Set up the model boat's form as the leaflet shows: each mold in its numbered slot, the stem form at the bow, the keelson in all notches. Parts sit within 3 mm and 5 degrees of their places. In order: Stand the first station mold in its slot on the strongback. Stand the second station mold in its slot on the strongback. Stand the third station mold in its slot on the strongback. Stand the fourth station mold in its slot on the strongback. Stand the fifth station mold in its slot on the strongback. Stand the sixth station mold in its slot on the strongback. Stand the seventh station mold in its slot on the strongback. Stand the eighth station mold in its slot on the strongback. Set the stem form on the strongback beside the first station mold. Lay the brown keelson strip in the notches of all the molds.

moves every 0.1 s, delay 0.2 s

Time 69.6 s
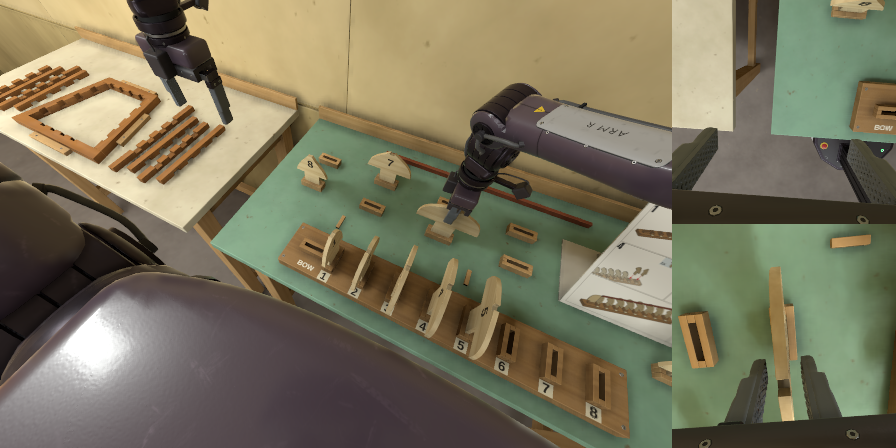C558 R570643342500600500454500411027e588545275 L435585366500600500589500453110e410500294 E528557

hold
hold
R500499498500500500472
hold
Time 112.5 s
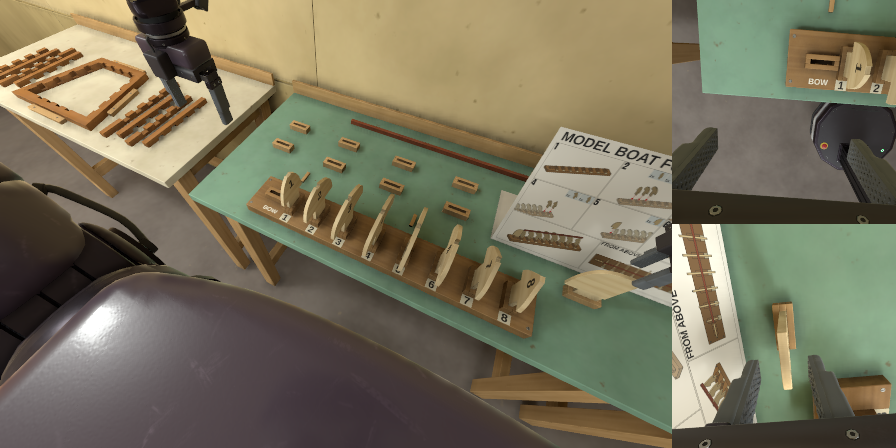C558 R648628300500600500454500411039e622539232 L434585366500600500589500453110e410500294 E528557

R500500499 E492500
E468500
E435500
E404500
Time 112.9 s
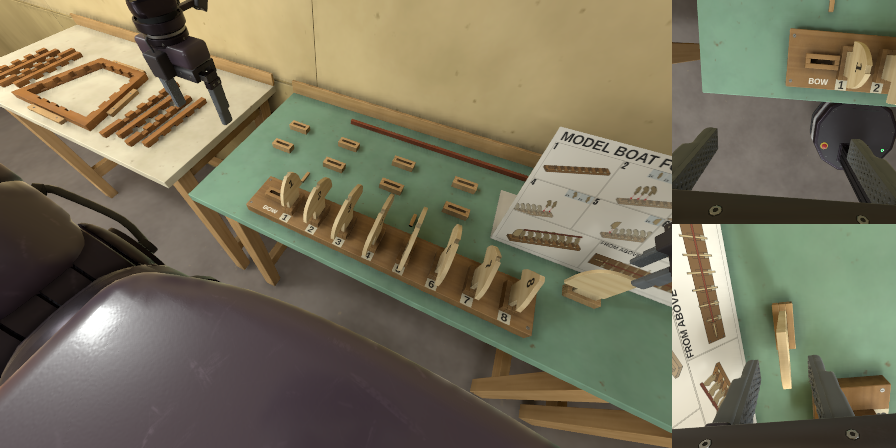C558 R646628303500600500456500410039e622540235 L432585365500600500589500455110e408500293 E527557

E385500
E383499
E399499
E430500
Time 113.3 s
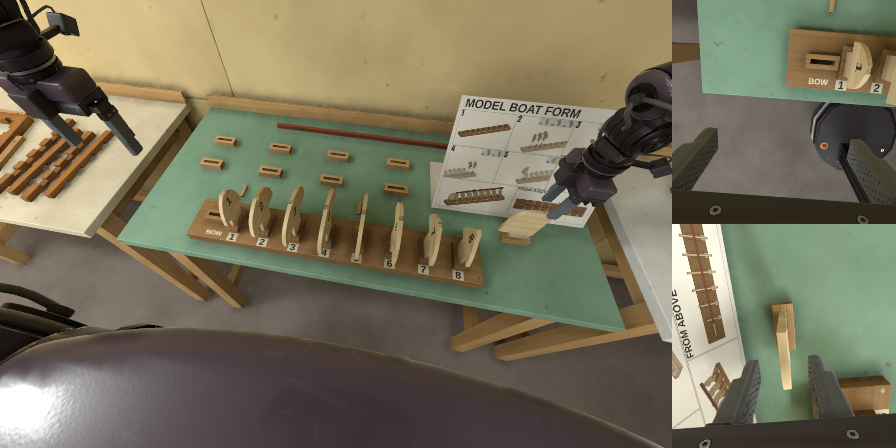C558 R598628362500600500502500400039e608540290 L378585318500600500600500501110e391500244 E500557

hold
hold
hold
hold
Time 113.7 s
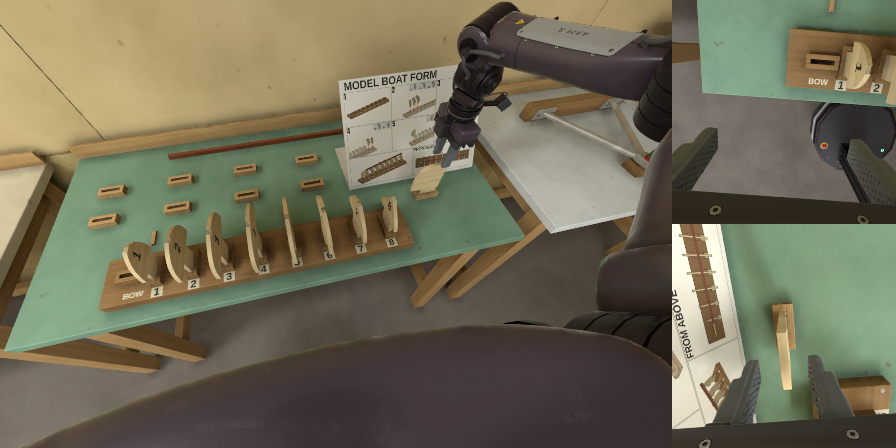C558 R564628381500600500526500403039e591540314 L362585287500600500597500525110e391500217 E486557

hold
hold
R500501499500500500488
R499510498
R498520498
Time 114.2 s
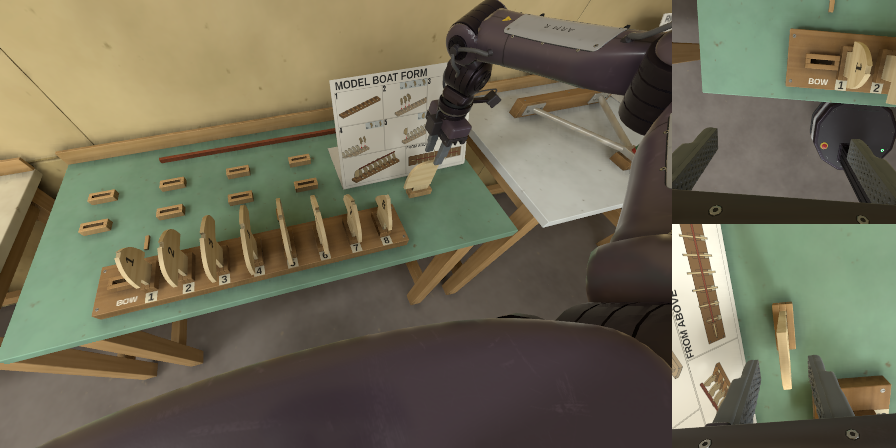C558 R563629382500600500526500404039e590540315 L361585286500600500597500525110e392500217 E486557

R498528498
R499532499
R501527499
R501518498
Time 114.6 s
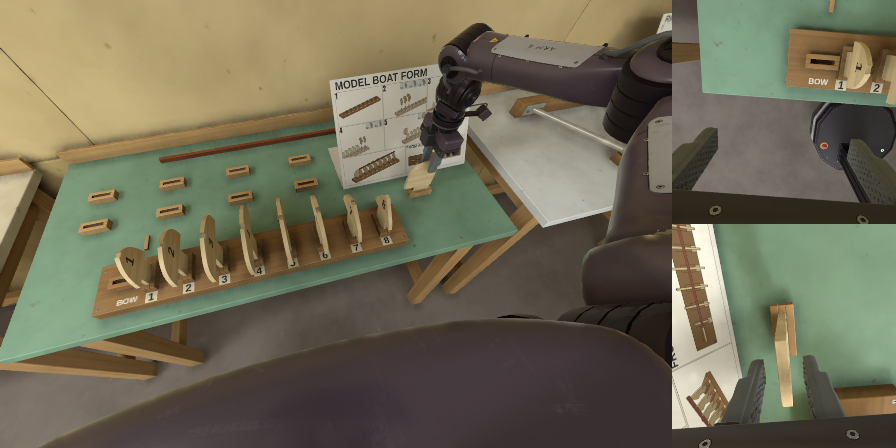C558 R562640382500600500526500404027e589545316 L361585286500600500597500525110e392500217 E486557

R500509498
hold
hold
R501499498500500500472
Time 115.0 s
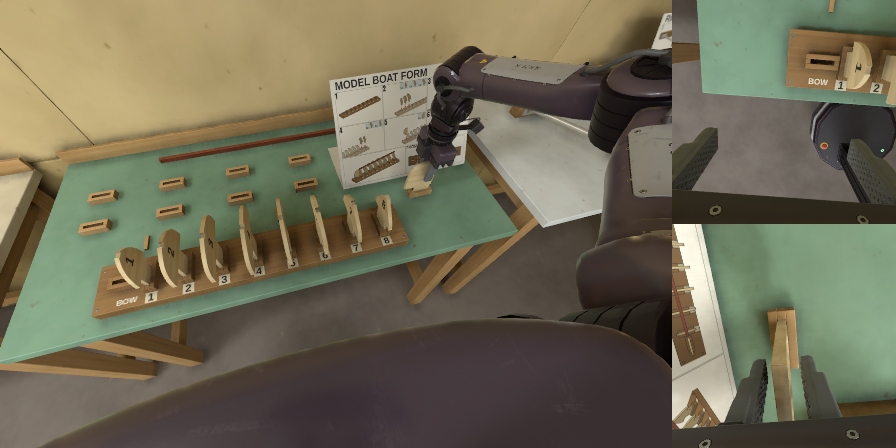C558 R562645382500600500526500404027e588548317 L361585286500600500597500525110e391500217 E486557

hold
hold
hold
hold
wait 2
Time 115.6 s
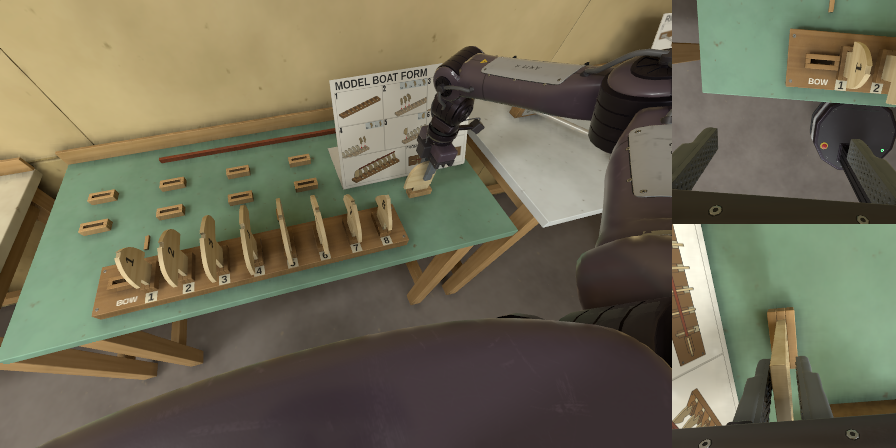C558 R562645381500600500526500404009e588548317 L361585286500600500597500525110e392500217 E486557

hold
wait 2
R500489499e497493501
R500477499
R499464497
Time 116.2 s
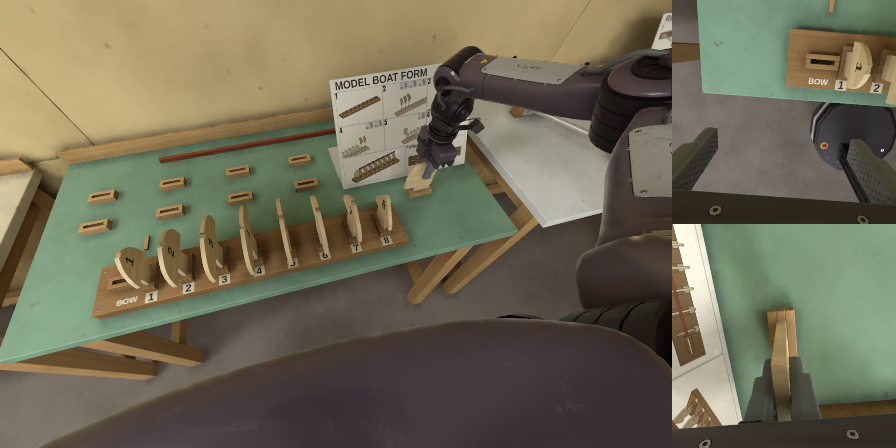C558 R562642381500600500526500404008e588546316 L361585286500600500597500525110e391500217 E486557

R496456494500501501500
R489449488500502500500
R480447482500502500500e500471493
R472452474499503500500e496465492
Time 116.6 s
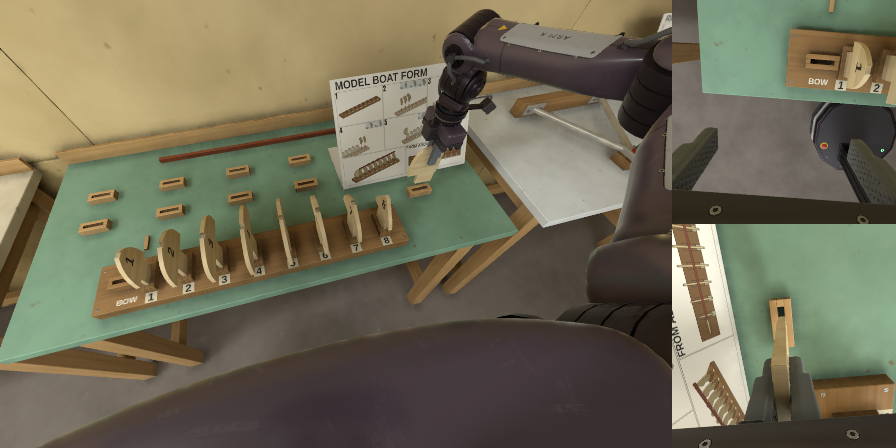C558 R560625379500600501525501403008e592538313 L361585286500600500597500525110e391500217 E486557

R465459468499504500500e495467491
R461468463499504500500e493471492
R458475460499504500500e491474493
R456481459500504500500e488478496
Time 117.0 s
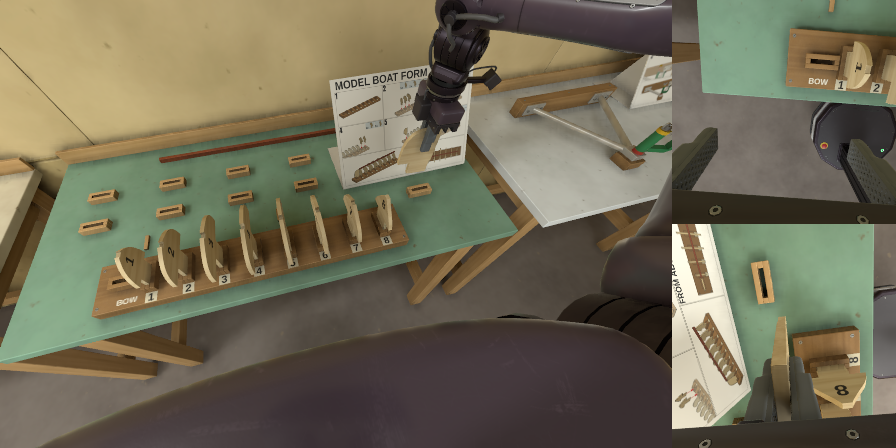C558 R543605364500600501519501402008e592524309 L361585286500600500597500525110e392500217 E486557

R455486459500504500500e485480498
R454490458499504501500e482485501
R454492457499504501500e478486502
R453495457499503501500e474485503
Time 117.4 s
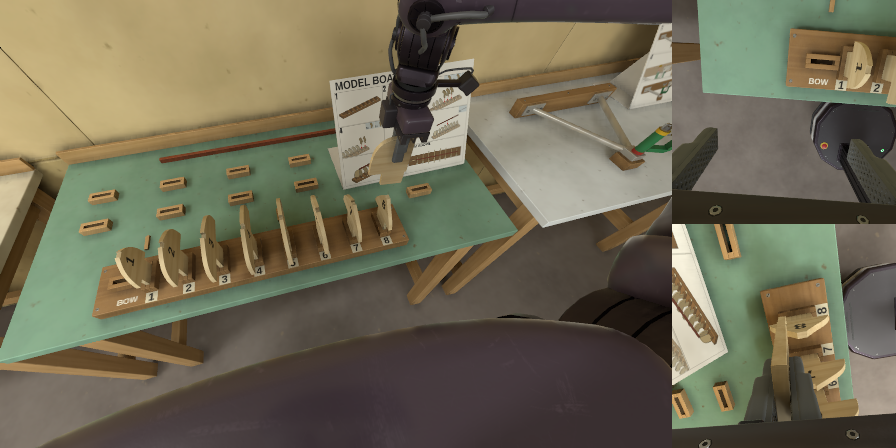C558 R525600348500600501514501401008e586515307 L361585286500600500597500525110e392500217 E486557

R453497457499503500500e471488506
R454498457499504500500e469493508
R454498457500504501500e466495508
R454498457500504501500e463496507
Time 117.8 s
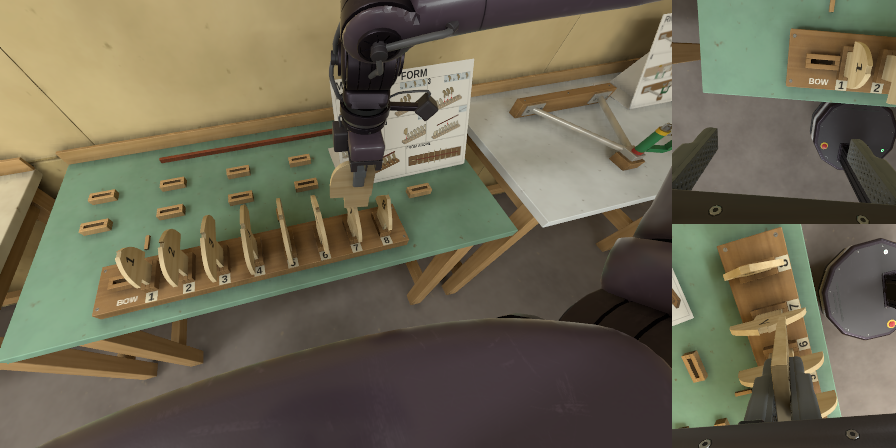C558 R505598329501600501508500400008e574510309 L361585286500600500597500525110e392500217 E486557

R454499456499504501500e458498506
R454499456499503501500e455499504
R454499458499503501500e453499501
R457501460500503501500
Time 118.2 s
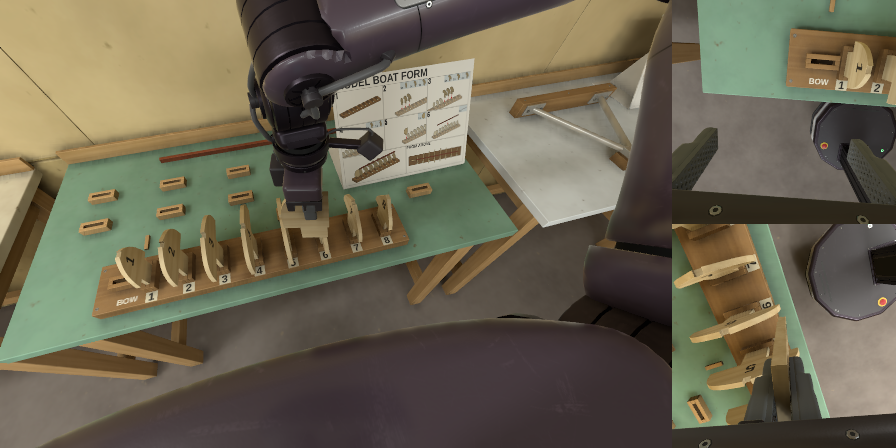C558 R482598308500600500502500400008e557508311 L361585286500600500597500525110e392500217 E486557

R461503463
R473504473
R484505484
R494503493
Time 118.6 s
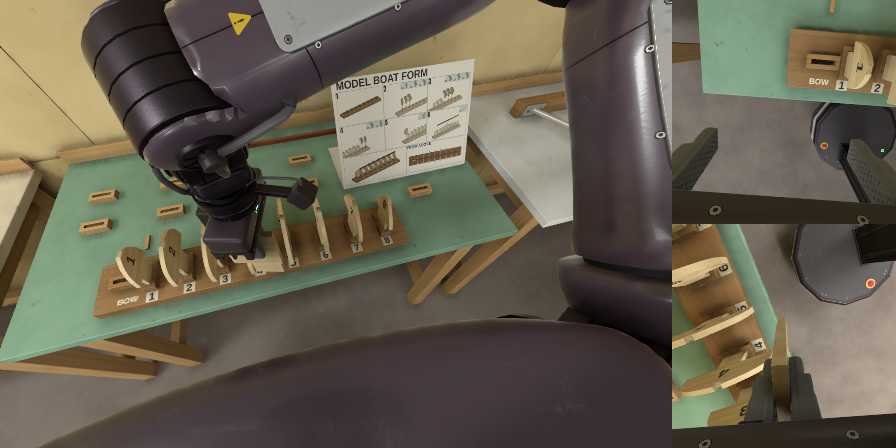C558 R468599295500600501499501400008e539508309 L362585287500600500597500526110e393500218 E486557

hold
R502499499
hold
hold
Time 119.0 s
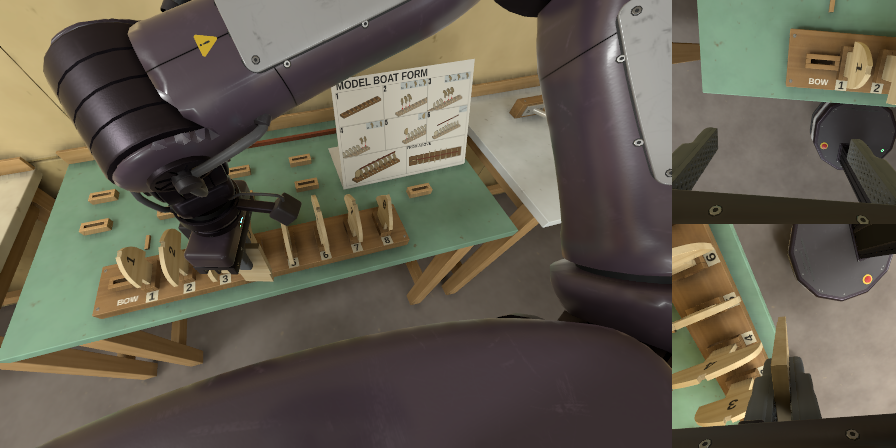C558 R465600293499600500499500400008e536509309 L362585287500600500597500525110e392500217 E486557

B504504503
R502499499500501500500 B511512508
B519521514
B526528520
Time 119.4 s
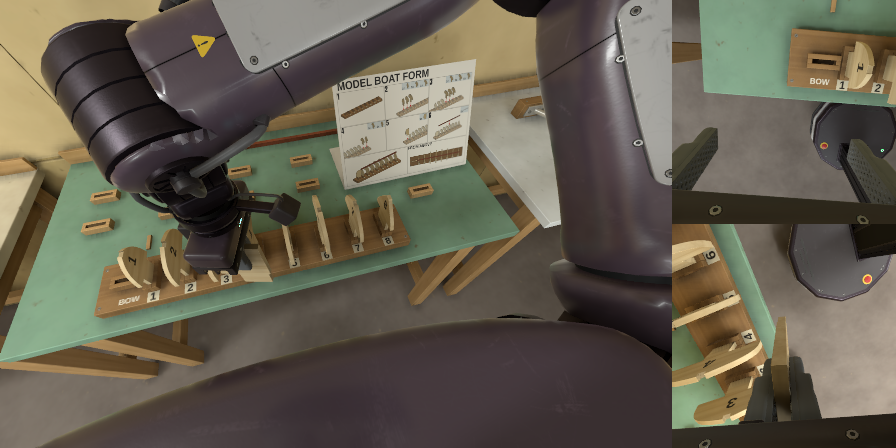C558 R464600294499600501499501400008e536509309 L361584287500600500597500526110e391500219 E486557

B532535524
R497500500 B537541528
B540544531
R501499497 B542546532
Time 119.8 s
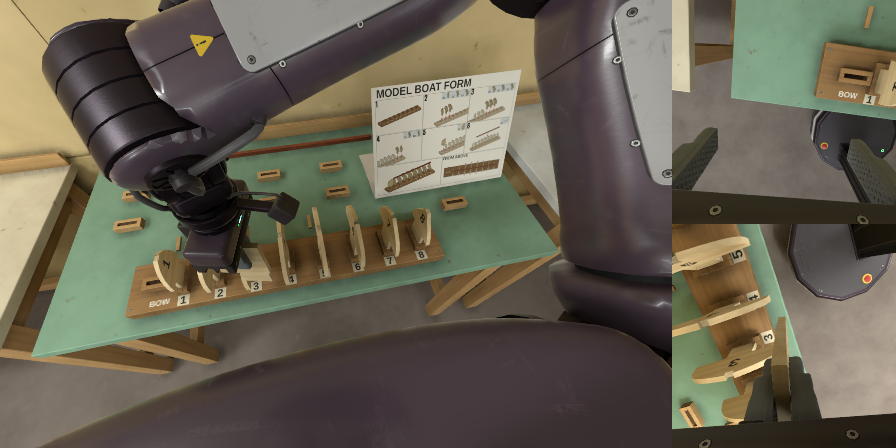C558 R465600294500600500498500400008e540509307 L361585287500600500597500526110e395500218 E486557

B542547533
B541547532
B539544531
B536540528
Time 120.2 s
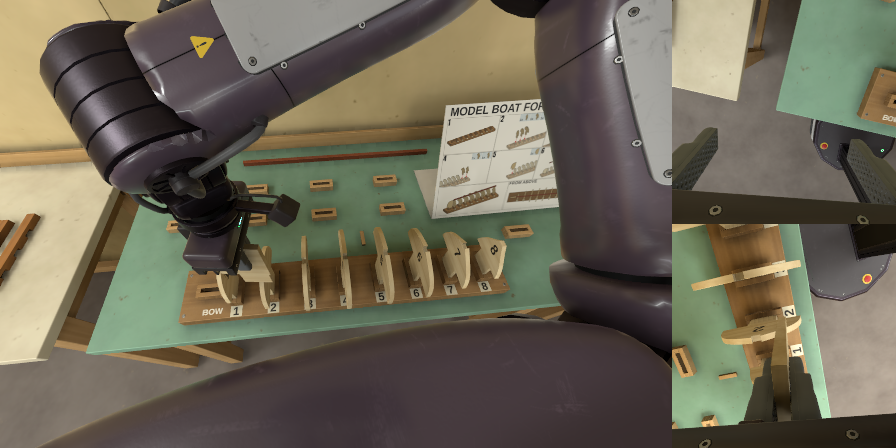C558 R465600293500600500499500400008e536509309 L362585286500600500597500525110e392500217 E486557

B532535524
B526528520
B519520515
B511512509
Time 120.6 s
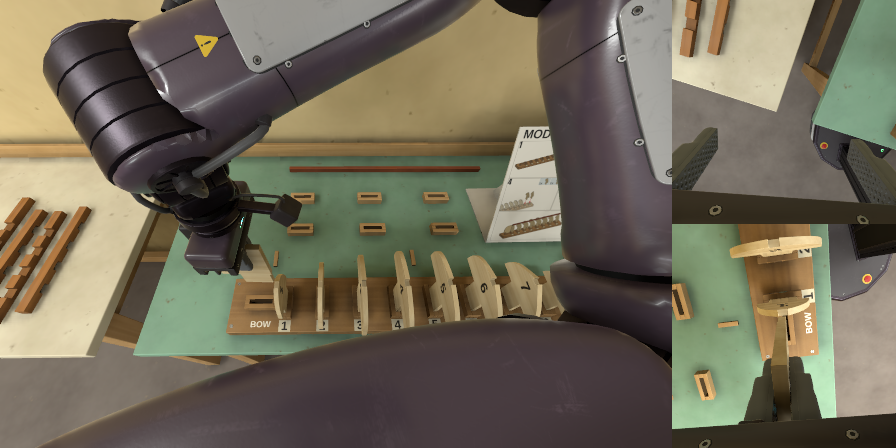C558 R466600293500600500499500400008e538509309 L363586286501600500597499525110e394500216 E486557

hold
hold
hold
hold
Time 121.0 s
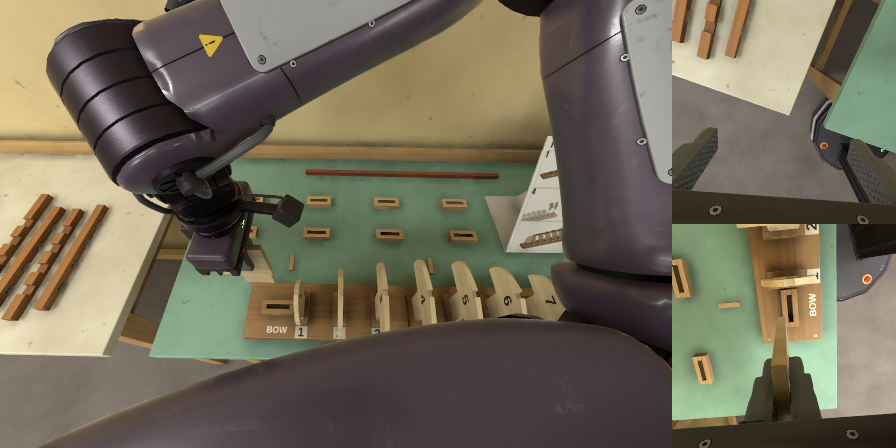C558 R466600293500600500499500400008e538509309 L363585286500600500597500525110e393500216 E486557

hold
hold
hold
hold
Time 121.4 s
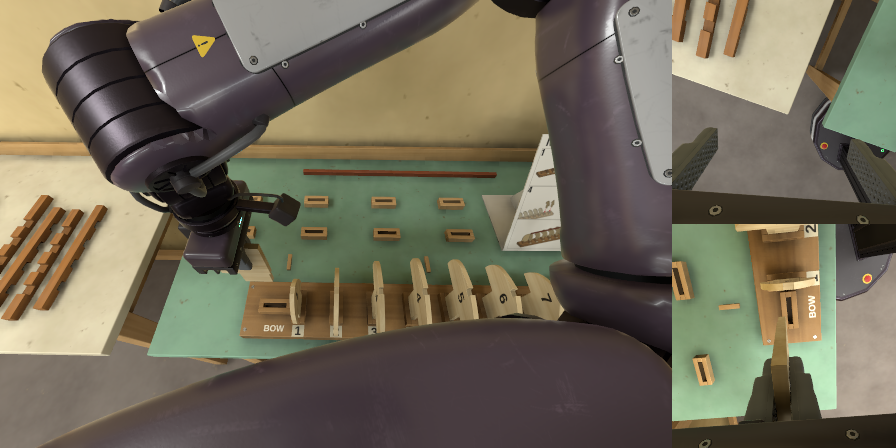C558 R465600293500600500499500400008e536509309 L362585287500600500597500525110e393500217 E486557

hold
hold
R502510499
R502524500
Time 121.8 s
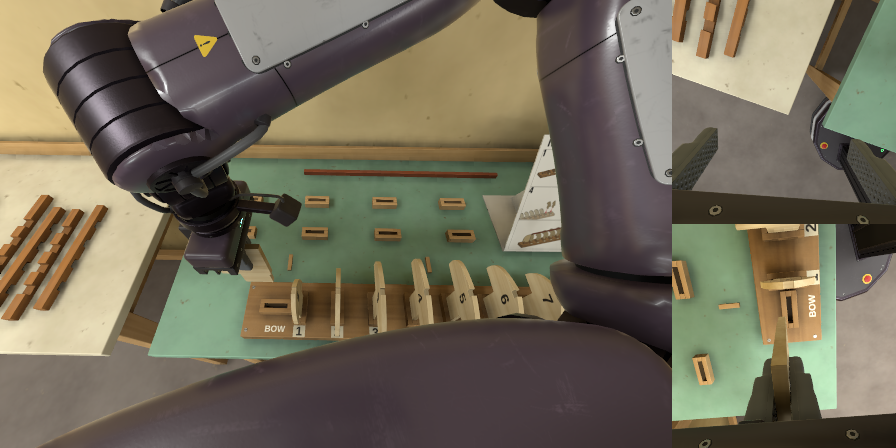C558 R465601293499600500499500400008e536509309 L362585287500600500597500525110e392500217 E486557

R502537500
R504545499
R504546498500499500500e487522508
R503542499e486520505
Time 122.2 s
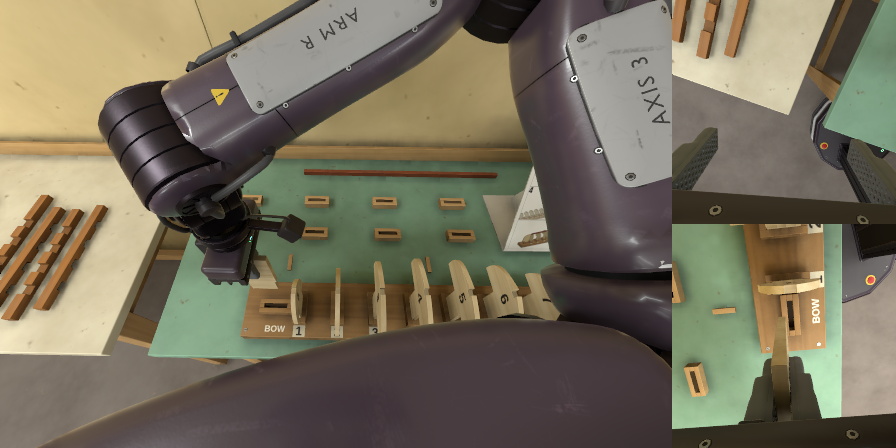C558 R466616293500600500499500400008e533517313 L362585287500600500597500525110e392500217 E486557

R502531499
R501519499
R501508499
hold
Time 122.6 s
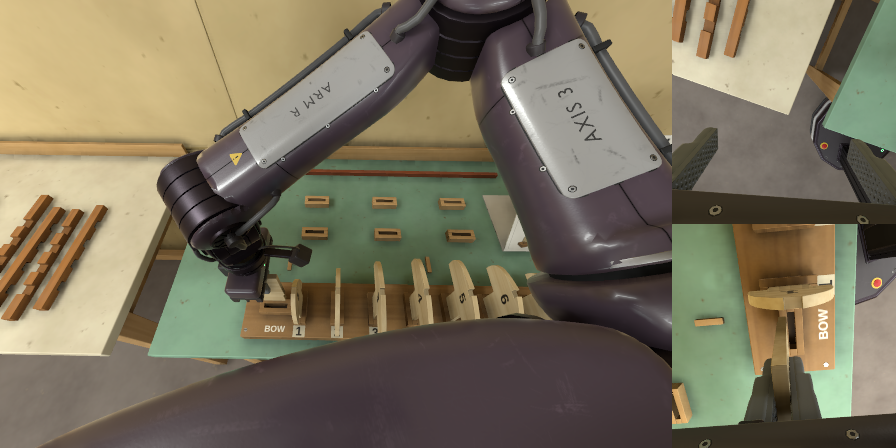C558 R466630293500600500499500400008e528525315 L362585287500600500597500525110e392500217 E486557

hold
hold
R501500498
R501500496
R502500495
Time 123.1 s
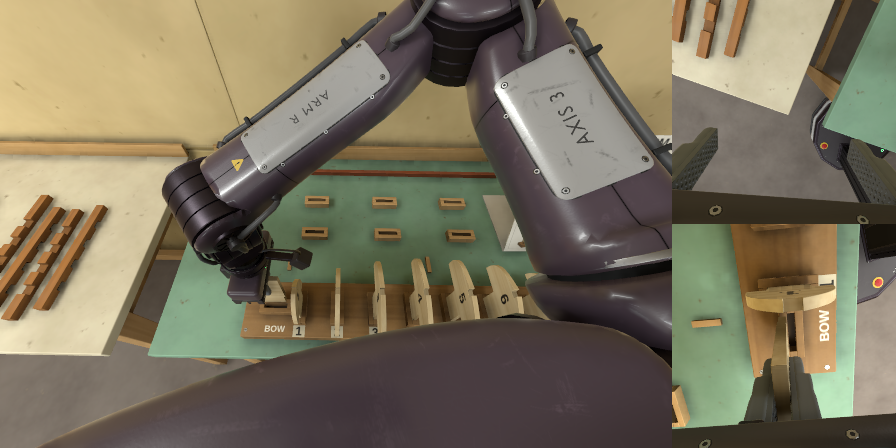C558 R466631293500600500499500400008e528525315 L362585287500600500597500525110e392500217 E486557

R502500494
R501501495
R501501496
R501501498
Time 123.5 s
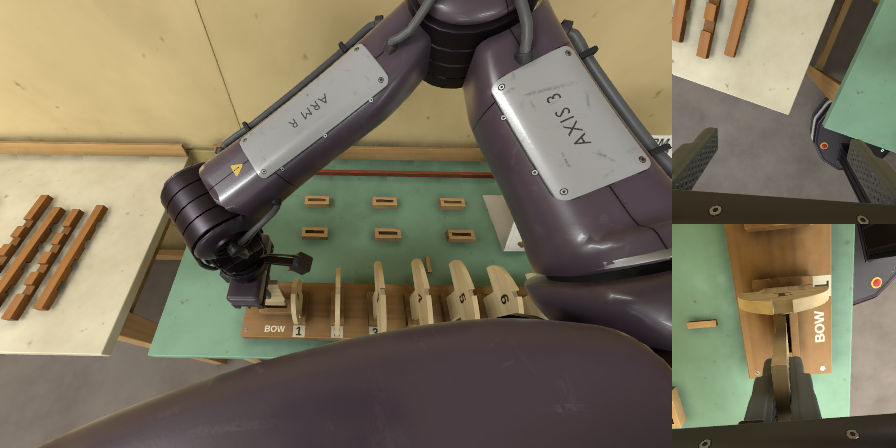C558 R467631291500600500499500400008e527526315 L362585287500600500597500525110e392500217 E486557

R501502499
R502504499
R502505499
R502505499
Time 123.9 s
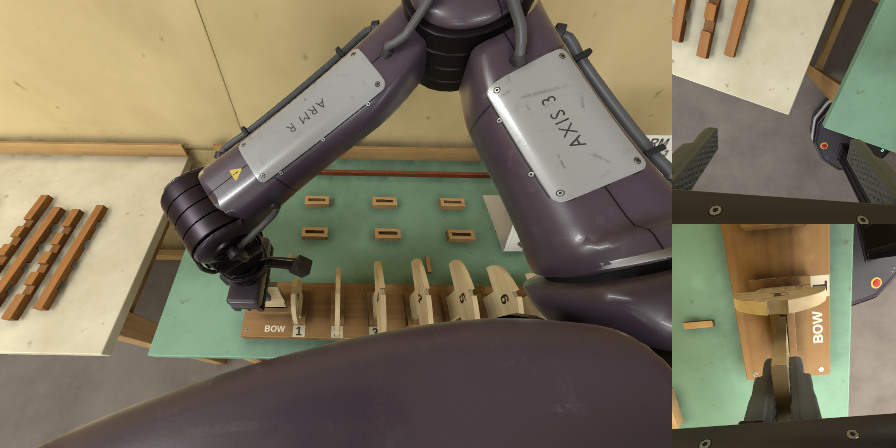C558 R467633291500600500499500400008e527526315 L362585287500600500597500525110e392500217 E486557

R501505499
R501505499
R501504500
R501504500
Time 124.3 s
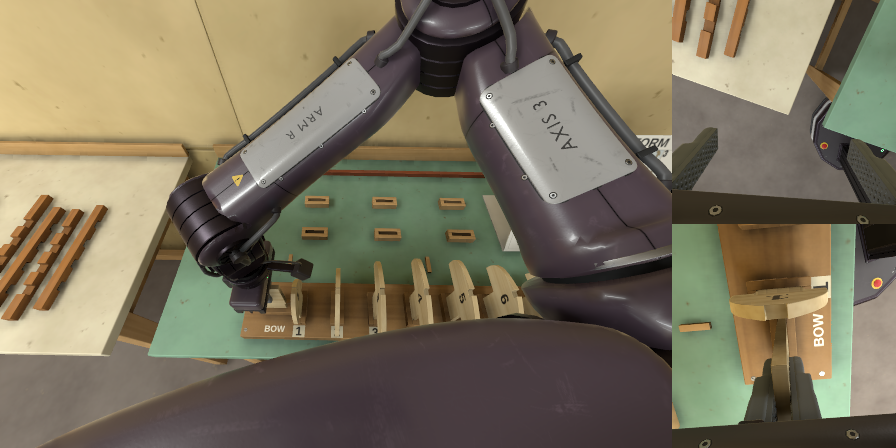C558 R467635290500600500499500400008e526528315 L362585287500600500597500525110e392500217 E486557

R501505499
R501505499
R501504499500500500500
hold
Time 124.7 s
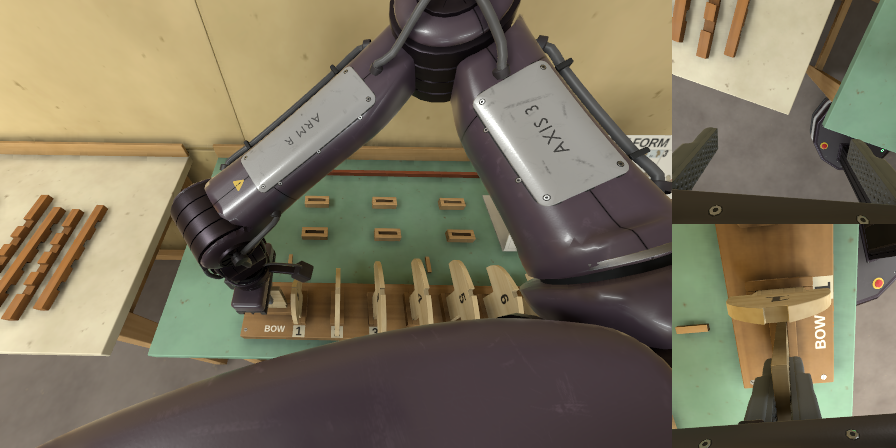C558 R466638291500600500499500400008e525530316 L362585287500600500597500525110e392500217 E486557

hold
R502501499500500500532
hold
hold
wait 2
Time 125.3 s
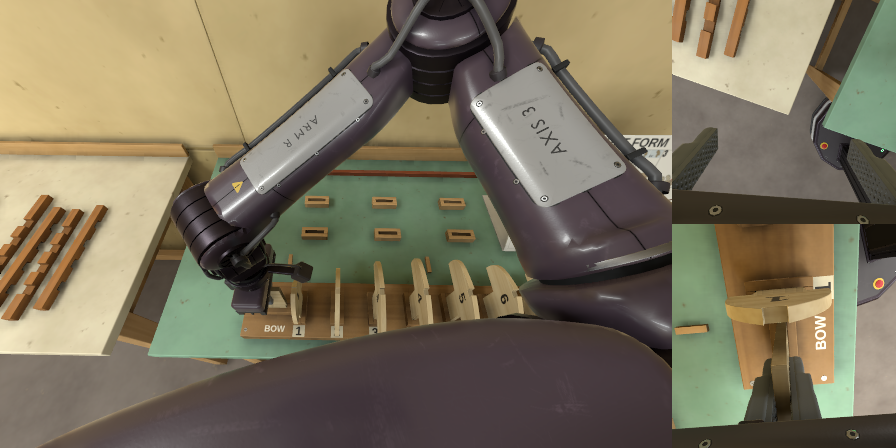C558 R467638291500600500499500400021e525530316 L362585287500600500597500525110e392500218 E486557

R501499499
hold
hold
R501485499500500500492e503489498
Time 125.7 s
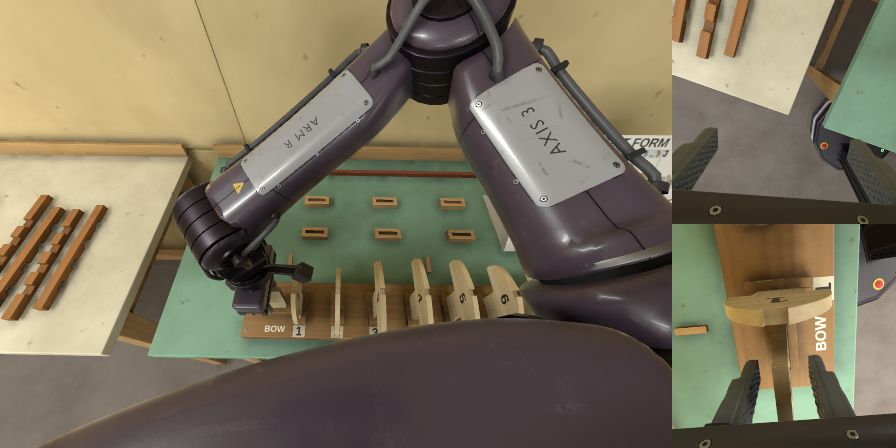C558 R467638290500600500499500400040e525530316 L362585287500600500597500525110e392500217 E486557

R502469501e509480496
R508457507e520475497
R516453516e530474499
R527467532e538481502
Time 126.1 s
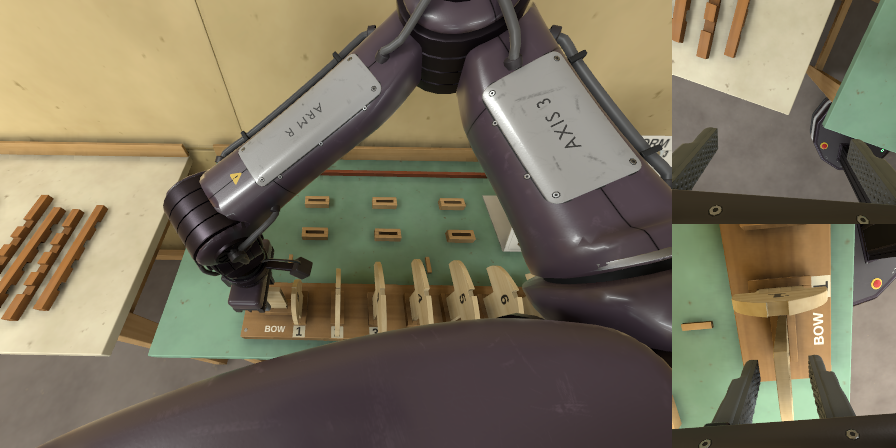C558 R468626292500600500499500400040e530522315 L362585287500600500597500525110e393500217 E486557

R537487545500500500500e544491505
R542501550501500500500e543498505
R542507551e538502504
R540510550e534505503
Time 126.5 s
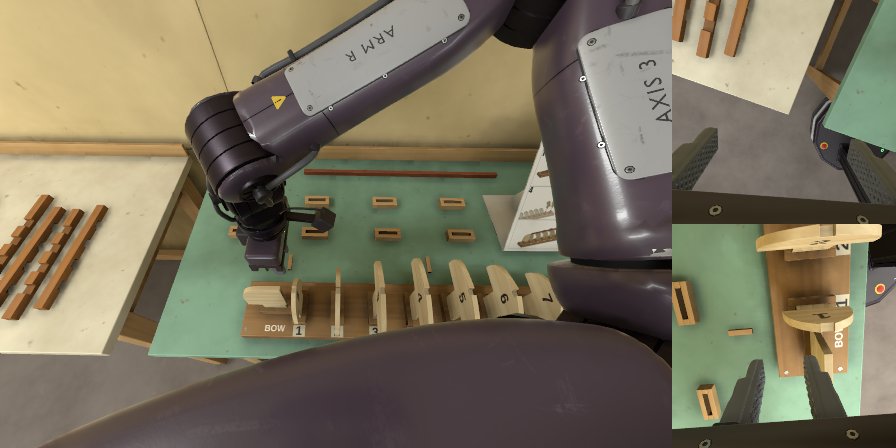C558 R479618307500600500499500400032e549517317 L362585287500600500597500525110e392500218 E486557

R540512549502501500500e530507502
R541514548e526508501
R541516548e523511502
R540517549502500500500e525524506
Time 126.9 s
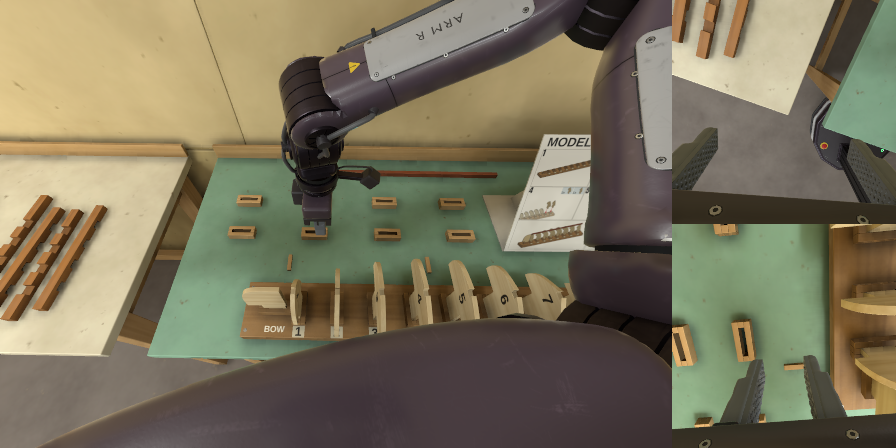C558 R497623330500600502499502400032e564519317 L361585286500600500597500525110e392500217 E486557

R540517549e524531507
R540518548e520530505
R540518548502500500500e513526504
R540517548e508525504
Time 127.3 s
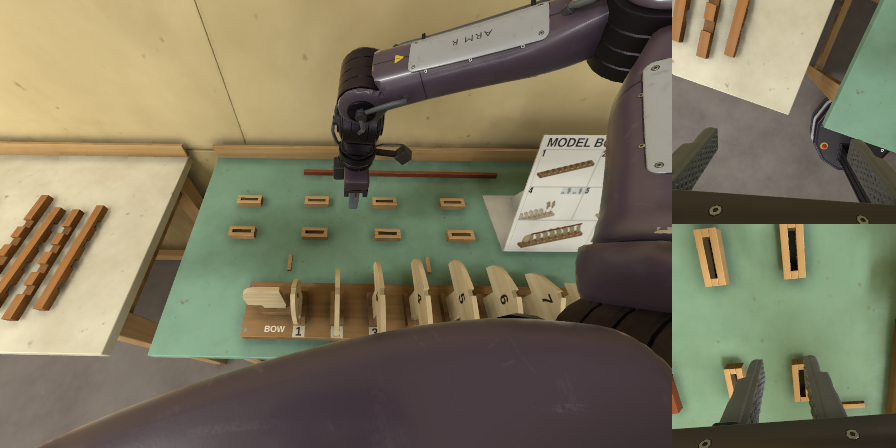C558 R516632355500600503499503400032e575531319 L361585286500600500597500525110e392500217 E486557

R539517548e502524505
R539517548502500500500e497525506
R539517548e489521507
R537517546e480523509
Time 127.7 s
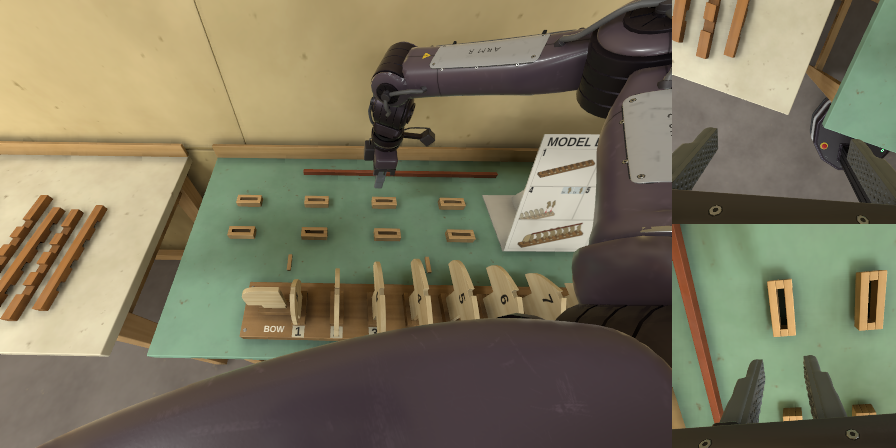C558 R531639374500600504499504400032e578541321 L361585286500600500597500525110e392500217 E486557

R533515543e473526510
R525511531e472523507
R515505520502500500500e479518504
R506501509
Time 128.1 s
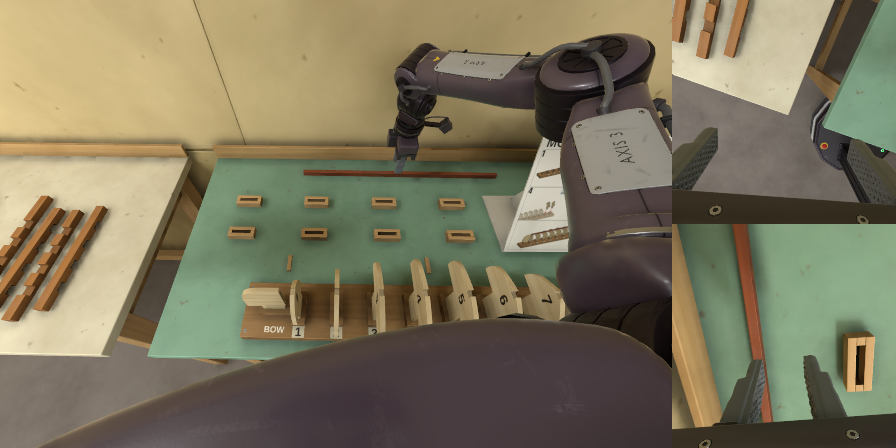C558 R547647394500600505499505400032e569550324 L361585286500600500597500525110e392500217 E486557

hold
hold
hold
hold
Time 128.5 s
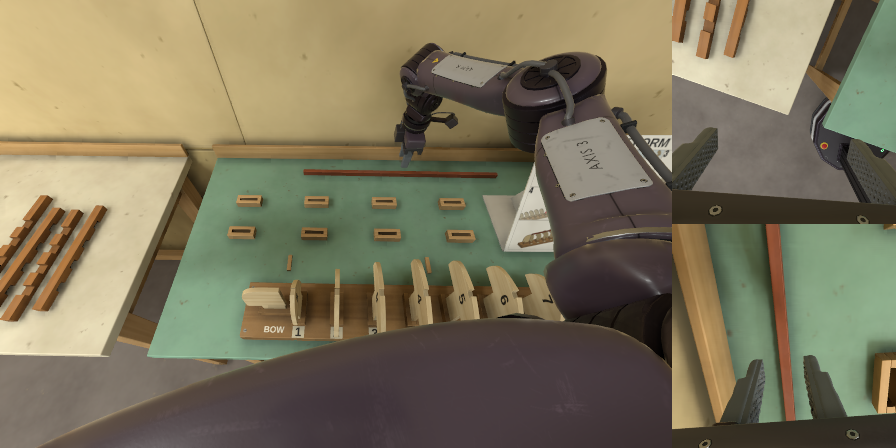C558 R550648398500600506499506400032e567553324 L361585286500600500597500525110e392500216 E486557

hold
R500500498
hold
hold
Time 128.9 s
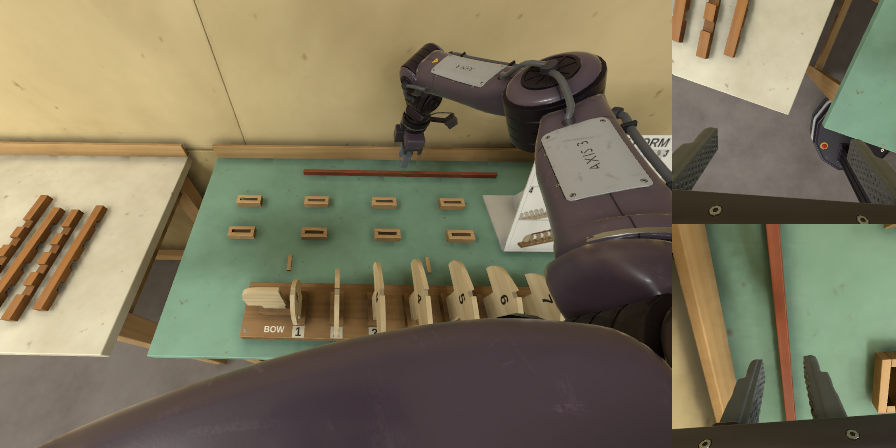C558 R550648398500600507499507400032e567553324 L361585286500600500597500525110e392500217 E486557

hold
R501510498501500500500
R501521498
R501527499502500500500
R501528501
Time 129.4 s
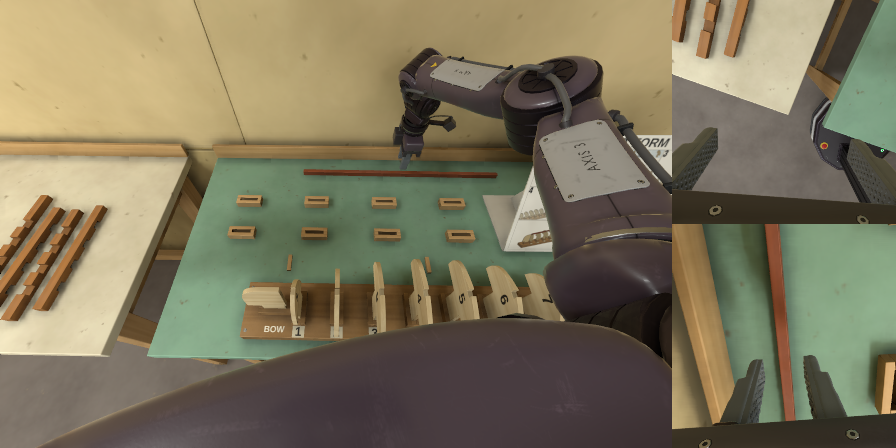C558 R550654398500600508499508400032e566556324 L361585286500600500597500525110e392500217 E486557

R501524500
R501517500501500500500
R501508499
R501502498
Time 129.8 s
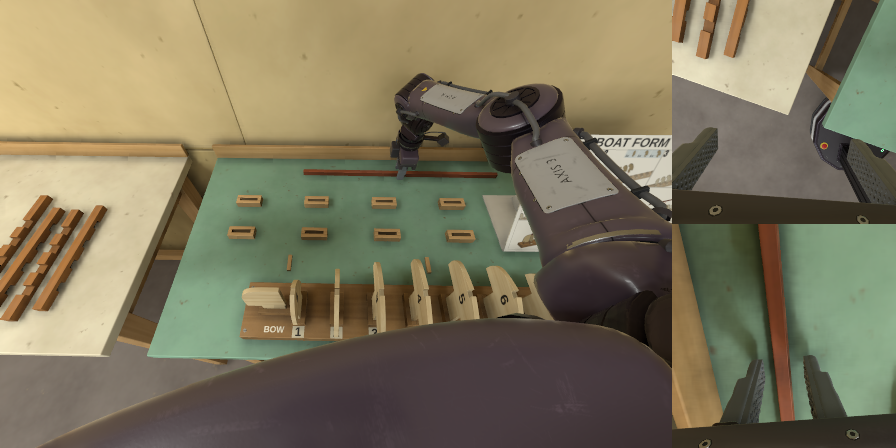C558 R550664399500600509499509400032e562563324 L361585286500600500597500525110e392500216 E486557

hold
R501499497500500500467
hold
hold
hold
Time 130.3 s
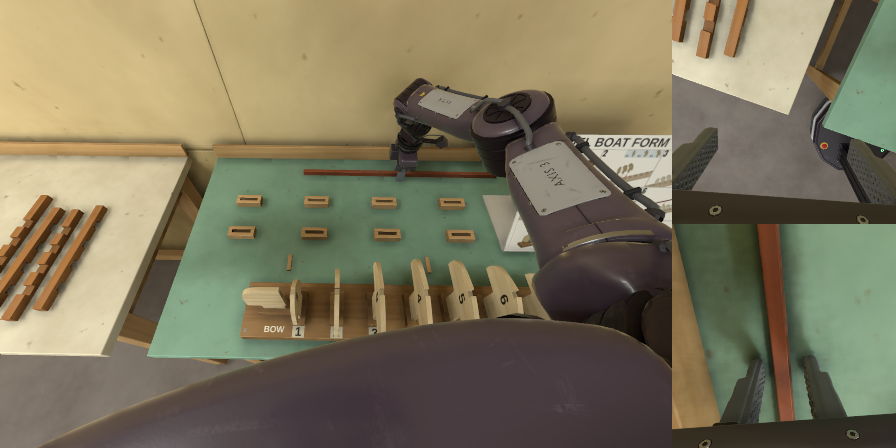C558 R550664399500600509499509400032e562564324 L361585286500600500597500525110e392500217 E486557

hold
hold
hold
hold
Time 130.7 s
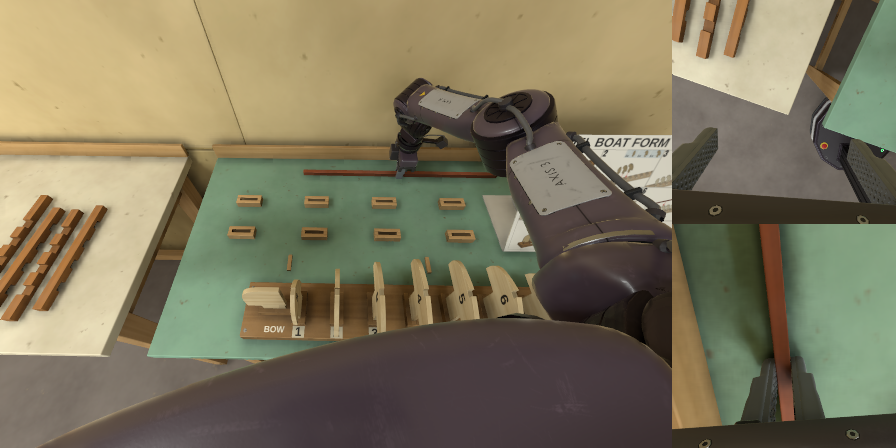C558 R550664399500600509499509400011e562564324 L361585286500600500597500525110e392500217 E486557

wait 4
R502499497
hold
hold
hold
R499487495
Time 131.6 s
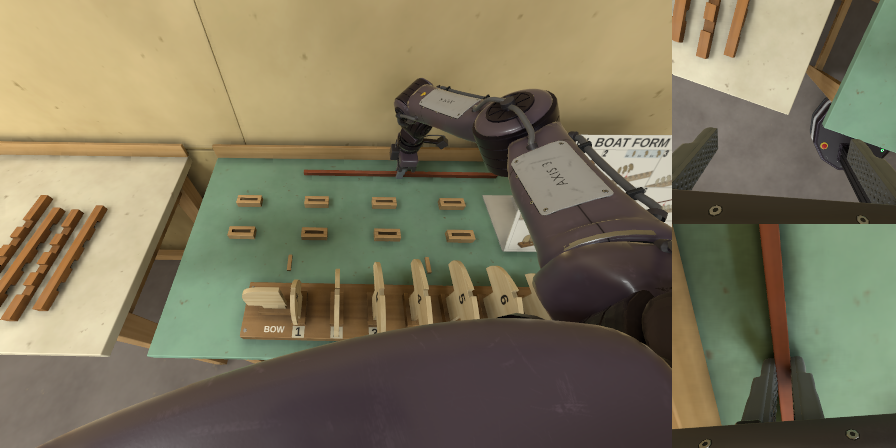C558 R550664399500600509499509400011e562564324 L361585286500600500597500525110e392500217 E486557

R494475490
R484468477499500500500
R473467463
R466468457498500500500
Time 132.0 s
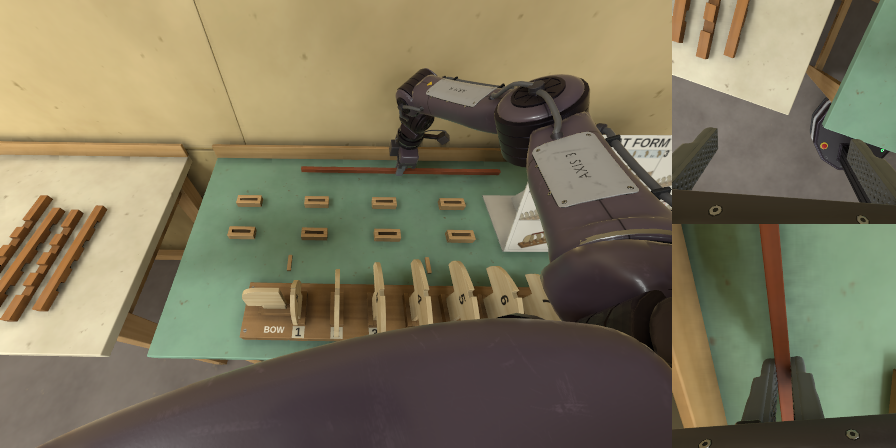C558 R546655394500600509499509400011e571556323 L361585286500600500597500525110e392500216 E486557

R463471454
R462474454498499500500
R462476454497499501500
R462477453e493485501
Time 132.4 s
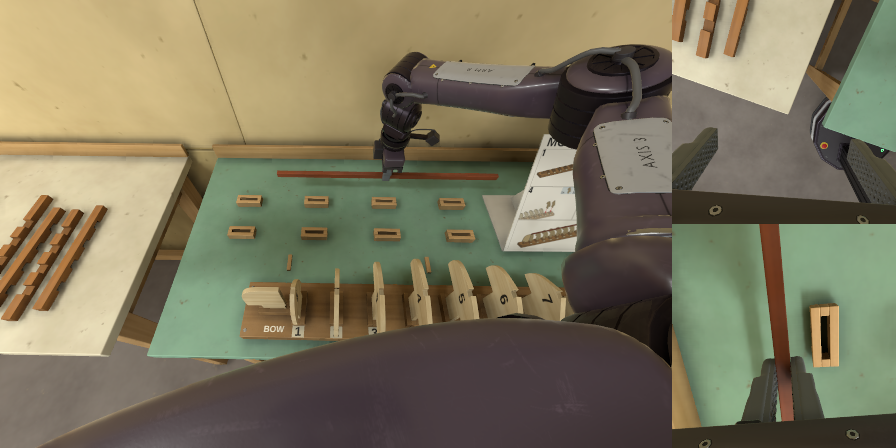C558 R530642375501600508499508400011e580548321 L361585286500600500597500525110e392500217 E486557

R463477453497500500500e486476502
R462478452497499500500e480472502
R462478452497499500500e478476502
R462478452497500500500e476476501
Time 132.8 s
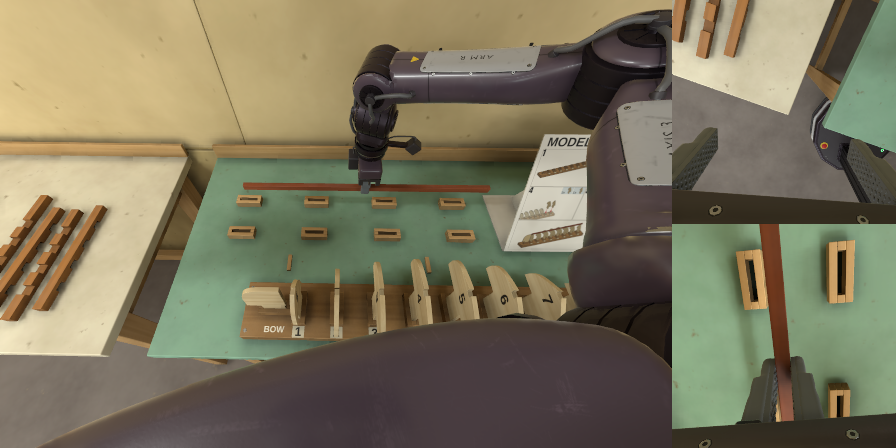C558 R513632354500600504500504400011e576538321 L361585286500600500597500525110e392500217 E486557

R462478453e473479501
R464479455498500500500e472482500
R468481459e472481498
R476485470498499501500e478485497
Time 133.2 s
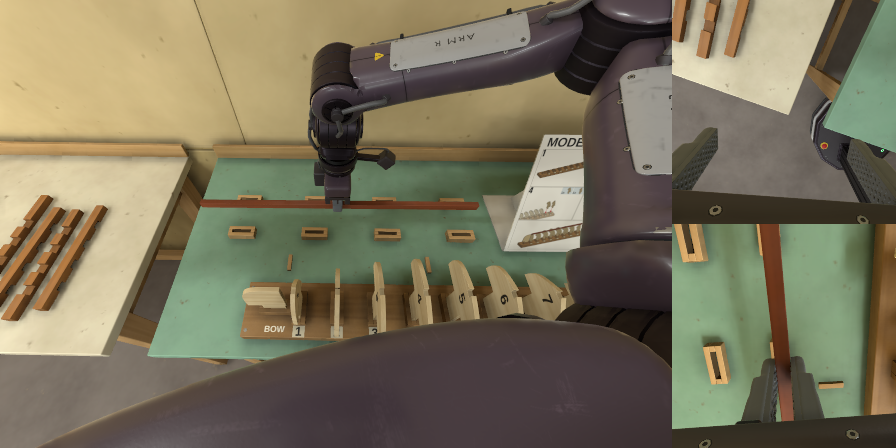C558 R495622332500600501500501400011e566529321 L361585286500600500597500525110e392500217 E486557

R485490481
R494495490
R500499497500500500500
hold
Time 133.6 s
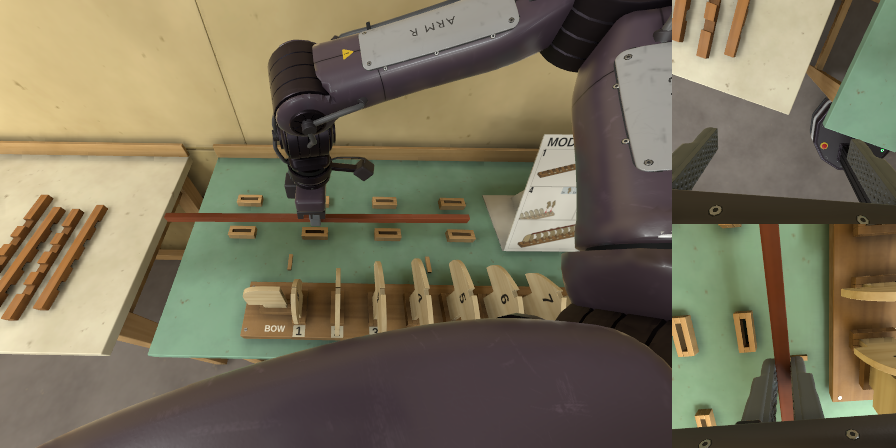C558 R489618325500600500501500400011e560524320 L362585287500600500597500525110e392500217 E486557

hold
R501499499
hold
hold
